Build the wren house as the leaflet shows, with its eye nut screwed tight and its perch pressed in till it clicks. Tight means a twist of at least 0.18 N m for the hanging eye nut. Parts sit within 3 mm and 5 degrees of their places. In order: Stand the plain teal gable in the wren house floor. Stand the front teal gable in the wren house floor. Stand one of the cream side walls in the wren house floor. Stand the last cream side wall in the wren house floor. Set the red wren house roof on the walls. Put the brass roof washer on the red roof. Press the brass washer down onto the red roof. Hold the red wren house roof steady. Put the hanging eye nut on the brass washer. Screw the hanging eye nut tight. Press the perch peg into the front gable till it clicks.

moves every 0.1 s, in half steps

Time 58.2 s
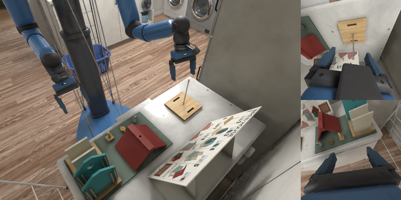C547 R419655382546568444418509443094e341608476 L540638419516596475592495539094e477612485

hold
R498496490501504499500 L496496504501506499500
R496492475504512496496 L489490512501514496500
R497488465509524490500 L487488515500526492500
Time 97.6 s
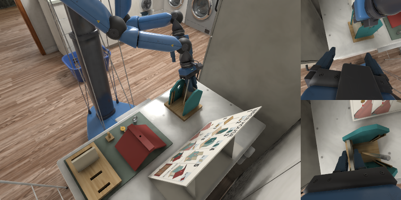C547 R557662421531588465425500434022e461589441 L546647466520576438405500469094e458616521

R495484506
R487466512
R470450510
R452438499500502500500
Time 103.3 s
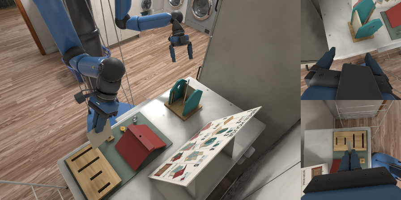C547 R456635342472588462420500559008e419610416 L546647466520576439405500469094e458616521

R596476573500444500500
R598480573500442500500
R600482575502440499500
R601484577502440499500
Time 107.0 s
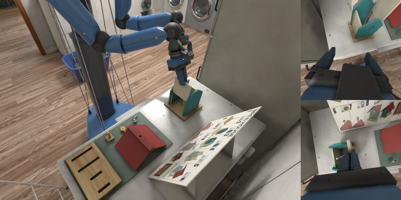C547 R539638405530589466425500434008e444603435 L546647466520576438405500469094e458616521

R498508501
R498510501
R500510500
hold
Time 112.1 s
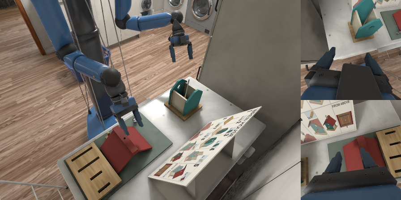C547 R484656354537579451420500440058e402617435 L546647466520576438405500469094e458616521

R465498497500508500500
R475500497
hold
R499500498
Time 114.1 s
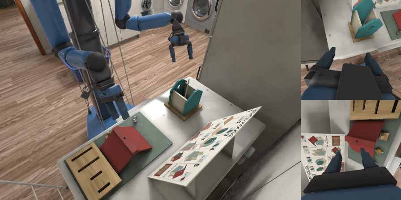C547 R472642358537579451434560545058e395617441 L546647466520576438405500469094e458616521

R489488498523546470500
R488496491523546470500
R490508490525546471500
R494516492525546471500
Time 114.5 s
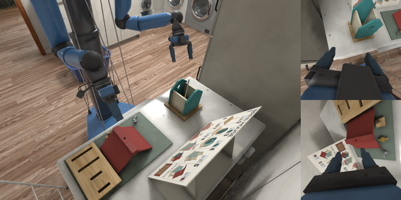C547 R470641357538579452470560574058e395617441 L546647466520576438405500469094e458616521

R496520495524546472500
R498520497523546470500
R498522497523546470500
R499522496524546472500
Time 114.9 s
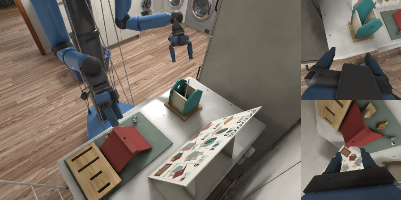C547 R469646356539579452512547587058e394617442 L546647466520576438405500469094e458616521

R502520496524546472500
R504520495524546472500
R505520494525546471500
R506518491524546472500
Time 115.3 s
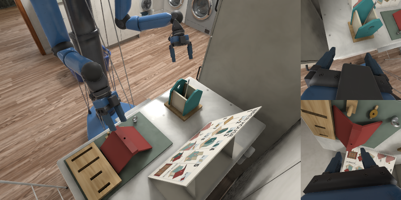C547 R470650355540579453551523583058e395617442 L546647466520576438405500469094e458616521

R506518491521542474500
R508520491519536478500
R508520491514524485500
R508516491508514491500
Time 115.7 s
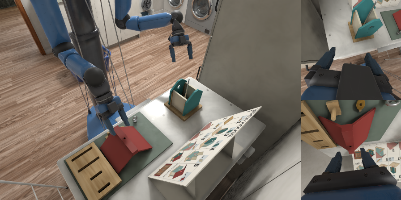C547 R472655352540579453574503567058e396617440 L546647466520576438405500469094e458616521

R505510494504508495500
hold
hold
hold
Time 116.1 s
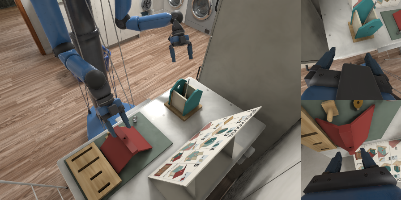C547 R472656352540579453576500565058e397617439 L546647466520576438405500469094e458616521

hold
R505510494
R510522487
R514528482
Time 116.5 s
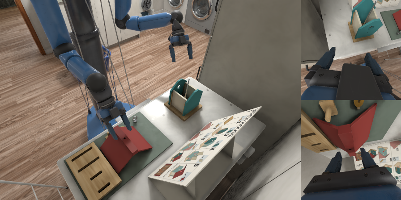C547 R474659350540579453576500565058e398617438 L546647466520576438405500469094e458616521

R515532481
R514528485
R509518488
R504510495
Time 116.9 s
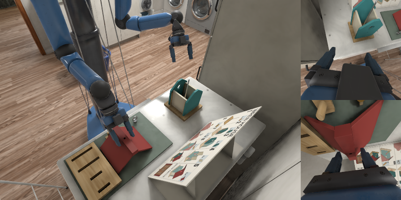C547 R476665346540579453576500565058e401617435 L546647466520576439405500469094e458616521

hold
hold
R500498500500500500460
R500500500500500500460
R500500500500500500460
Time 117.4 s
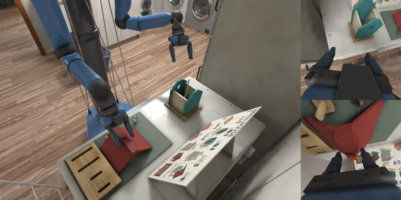C547 R476665346540579453576500565055e401617435 L546647466520576438405500469094e458616521

hold
R500498500500500500460
R500498500500500500467
hold
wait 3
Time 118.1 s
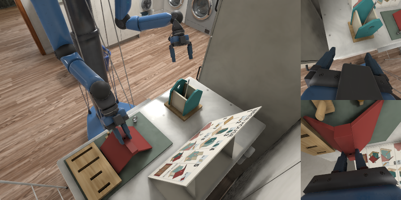C547 R476665346540579453576500565027e401617435 L546647466520576438405500469094e458616521

R500482500
R501460502
R504438505
R511422512
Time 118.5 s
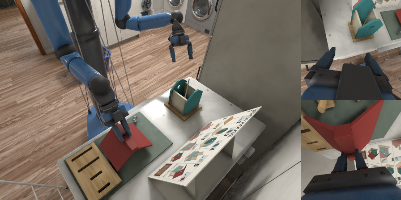C547 R477657347540579453576500565027e401617435 L546647466520576439405500469094e458616521

R534418532
R557422552
R570426565
R574430572500498500500
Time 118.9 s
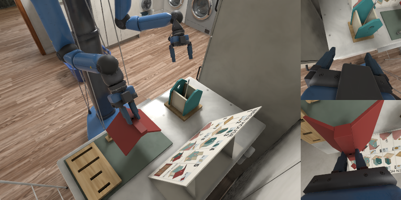C547 R488640357540579453576500565027e405616433 L546647466520576439405500469094e458616521

R576432570
R576434570
R576436573
R577440575502498499500
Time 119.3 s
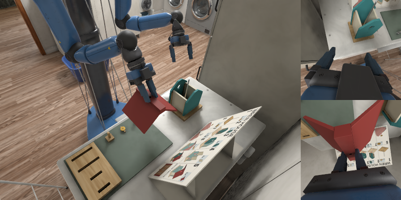C547 R504625373540579453576500565027e416614431 L546647466520576439405500469094e458616521

R581446577
R584452577500498500500
R585460579
R586468580
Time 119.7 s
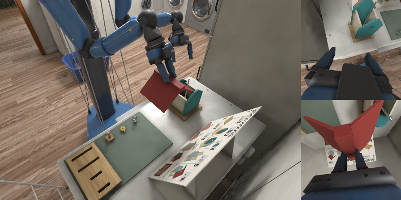C547 R523615390540579453575500566027e432609432 L546647466520576439405500469094e458616521

R587476582
R586486580502498499500
R582512575
R571538567
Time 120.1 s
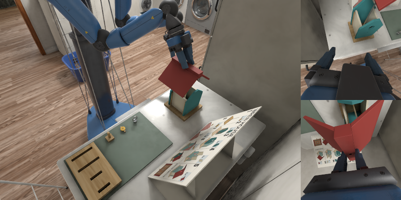C547 R543613407540579454575500566027e447601438 L546647466520576439405500469094e458616521

R544564542
R518576517
R501566502
R496542498500498500500
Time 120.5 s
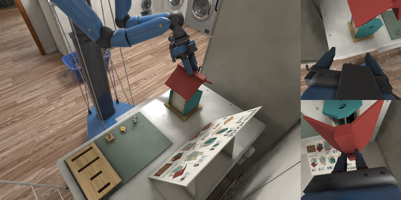C547 R549628413541579454575500566027e448601440 L546647466520576438405500469094e458616521

R496522498
R497506500
hold
hold
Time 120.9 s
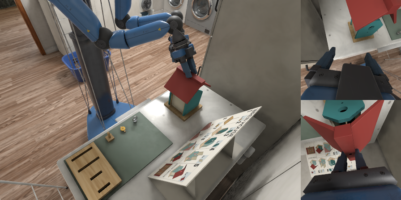C547 R549631413541579454575500567027e447602440 L546647466520576438405500469094e458616521

hold
R499502498
R499508498500500497500
R499510498
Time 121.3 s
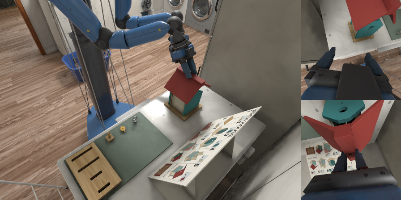C547 R549632413541579454575499567027e446602440 L546647466520576438405500469094e458616521

R498508501
R498508501
R498510501
R500510500
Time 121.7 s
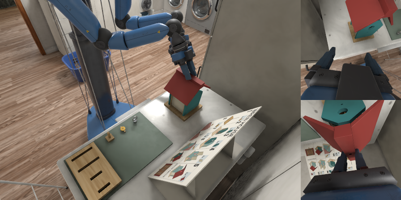C547 R549634413542579454574499567027e445602440 L546647466520576438405500469094e458616521

R500510500
R500508500
R498508501
R498508501
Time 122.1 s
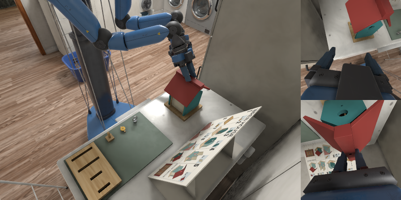C547 R549636413542579454575499567027e445602440 L546647466520576438405500469094e458616521

R498510501
R498516501
R502500499500500500500
R500500500501500502500
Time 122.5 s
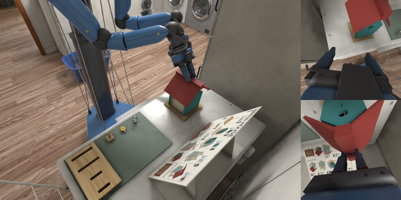C547 R549636413542578454575499567027e445603440 L546647466520576438405500469094e458616521

hold
hold
hold
hold
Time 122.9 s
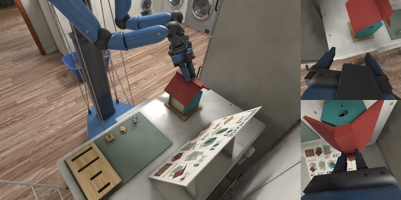C547 R549636413542578454575499567027e445602440 L546647466520576438405500469094e458616521

hold
R498498501
R497496500500500503500
R497498500
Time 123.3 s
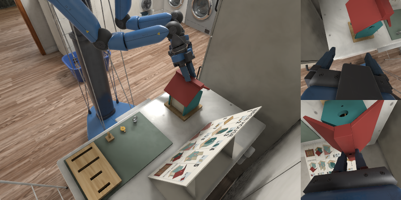C547 R549636413541579454575500567027e445602440 L546647466520576438405500469094e458616521

R498504501
R498508501
R500508500
R500508500
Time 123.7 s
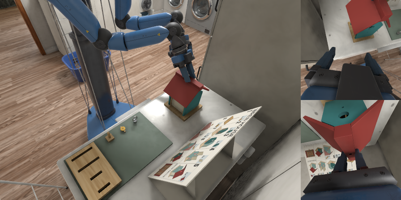C547 R548638413541579454575500567027e445602440 L546647466520576438405500469094e458616521

R500508500
R498508501
R498508501
R498510501
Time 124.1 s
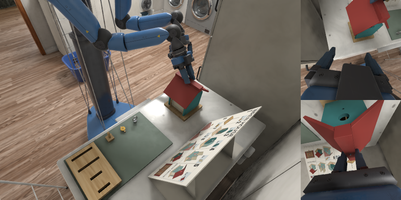C547 R548640413541579454575500567027e445603440 L546647466520576438405500469094e458616521

R500508500
R500508500
R500508500
R498506501
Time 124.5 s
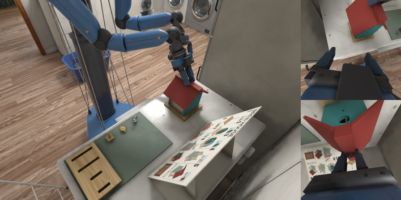C547 R549642413541579454575500567027e445603440 L546647466520576438405500469094e458616521

hold
hold
R500498500
hold
hold
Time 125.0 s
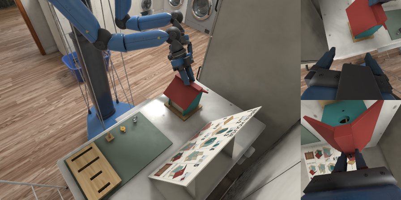C547 R549642413541579454575500567027e445603440 L546647466520576438405500469094e458616521

hold
hold
R500500500500500500519
hold
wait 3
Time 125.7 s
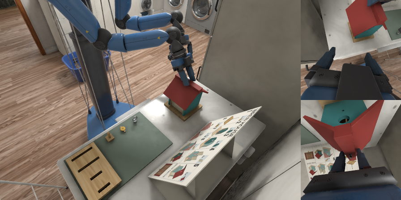C547 R549642413541579454575500567044e445603440 L546647466520576438405500469094e458616521

hold
R495492504
R487478512
R473460521
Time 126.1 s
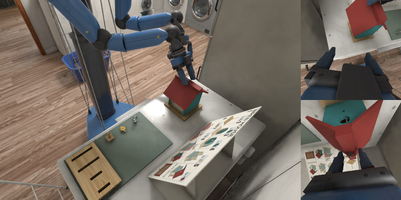C547 R547640414541579454575500567046e444603441 L546647466520576438405500469094e458616521

R454440525497496502500
R437438513490486510500
R424456485481472522500
R419474466476462531500
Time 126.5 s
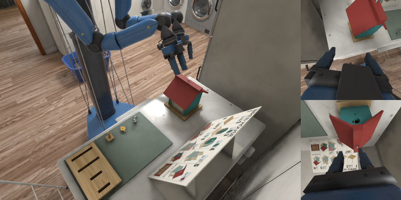C547 R534628416540579453566511575046e435608441 L546647466520576438405500469094e458616521

R424486460474458535500
R430492460472456536500
R432496464472456536500
R432496466475456537500
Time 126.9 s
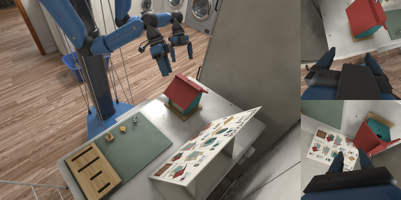C547 R518626408536579450531541586046e424612439 L546647466520576438405500469094e458616521

R432496466475458537500
R433498465475458537500
R432502466476458538500
R433506465478456537500
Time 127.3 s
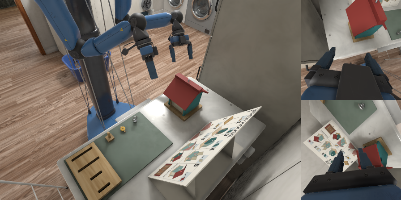C547 R503626400530579447488559580046e414615439 L546647466520576438405500469094e458616521

R435510467479456539500
R436518468480458540500
R439526469480458540500
R443534471482456539500
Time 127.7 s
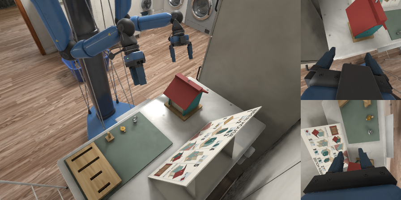C547 R488630393525579444445559559046e402617439 L546647466520576438405500469094e458616521

R445542474482456539500
R449550476483456541500
R456556478483456541500
R464560482486456541500
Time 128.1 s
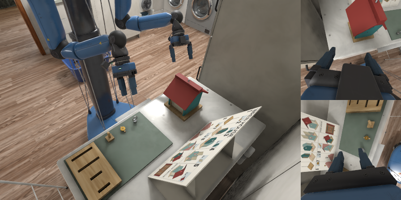C547 R477641387520579442414543528046e391617442 L546647466520576438405500469094e458616521

R468562484486458541500
R472568486487458540500
R471574485489456541500
R474578479491462537500
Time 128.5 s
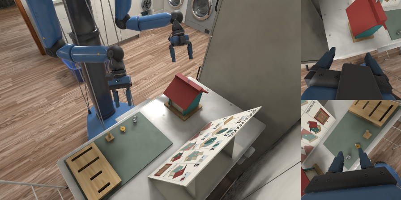C547 R470656384515579440401513493046e386616444 L546647466520576438405500469094e458616521

R479582473494474525500
R485574471495484514500
R495552476
R501528484
